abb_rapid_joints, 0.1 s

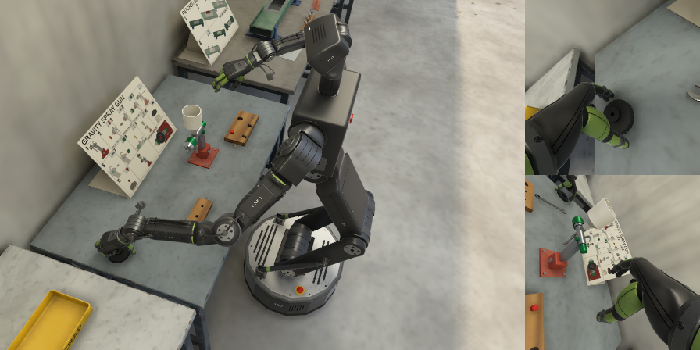R joints 57 76 -62 132 54 -40 9, 451 -210 1023, 44 -1 -90, 58 76 28, 83, tips 15 -3 124, 23 96 126, 6 96 125, -10 40 66, -21 39 60. L joints 34 41 -19 54 43 -47 3, 581 503 786, 1 0 -100, -97 -23 -1, 90, tips 15 6 125, 24 -100 126, 7 -99 126, -10 -40 66, -21 -39 60. Torso joints 454. Base. Camera -47 1006 2042, 16 -62 -77, -95 -31 6
T_ROB_R: MoveAbsJ [56.8,76.2,-62.1,131.9,53.8,-40.0,9.4], vmax, fine, tool0;
T_ROB_R: g_MoveTo 83.3;
T_ROB_R: Set_thumb [14.8,-2.6,124.4];
T_ROB_R: Set_index [23.5,95.6,125.6];
T_ROB_R: Set_middle [6.1,95.7,125.4];
T_ROB_R: Set_ring [-9.5,40.5,65.9];
T_ROB_R: Set_little [-21.2,38.8,59.9];
T_ROB_L: MoveAbsJ [33.7,41.4,-19.2,54.0,43.1,-47.3,2.9], vmax, fine, tool0;
T_ROB_L: g_MoveTo 90.1;
T_ROB_L: Set_thumb [14.6,5.6,124.8];
T_ROB_L: Set_index [24.3,-99.7,125.9];
T_ROB_L: Set_middle [6.6,-99.2,125.8];
T_ROB_L: Set_ring [-10.2,-39.9,66.0];
T_ROB_L: Set_little [-21.2,-38.9,59.5];
Set_torso [454.2];
Set_base [0.0,0.0,0.0];

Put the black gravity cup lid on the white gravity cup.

T_ROB_R: g_MoveTo 83.1;
T_ROB_R: Set_thumb [14.7,-2.5,124.4];
T_ROB_R: Set_index [23.4,95.8,125.6];
T_ROB_R: Set_middle [6.0,95.2,125.4];
T_ROB_R: Set_little [-21.0,38.8,60.0];
T_ROB_L: MoveAbsJ [33.8,41.0,-19.3,53.0,43.1,-46.5,2.4], vmax, fine, tool0;
T_ROB_L: Set_thumb [14.8,5.3,124.8];
T_ROB_L: Set_index [24.2,-99.7,125.9];
T_ROB_L: Set_middle [6.6,-99.4,125.8];
T_ROB_L: Set_ring [-10.2,-39.9,65.5];
T_ROB_L: Set_little [-20.8,-38.9,59.6];
Set_base [-0.1,0.0,0.0];
